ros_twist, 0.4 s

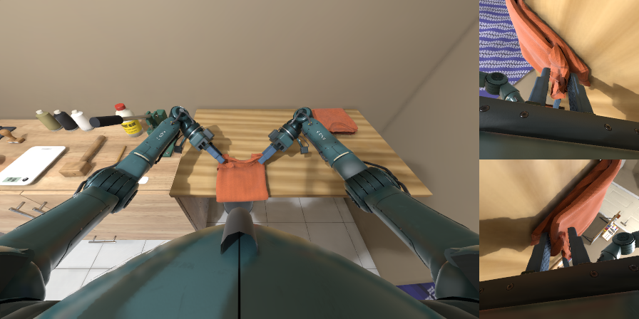R 504 -82 828, -41 70 -58, -81 1 59, 27. L 501 66 834, -42 -71 -57, 81 0 -59, 27. Base. Head 0 49. Camera 107 0 1278, 66 0 -75, 0 -100 0

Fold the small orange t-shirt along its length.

right_twist: {linear: {x: 0.029, y: -0.019, z: 0.005}, angular: {x: 0.00, y: 0.00, z: 0.00}}
right_gripper: {position: 0.030}
left_twist: {linear: {x: 0.027, y: 0.017, z: 0.005}, angular: {x: 0.00, y: 0.00, z: 0.00}}
left_gripper: {position: 0.030}
cmd_vel: {linear: {x: 0.000, y: 0.000}, angular: {z: 0.000}}
head: {pan: 0.00, tilt: 0.00}
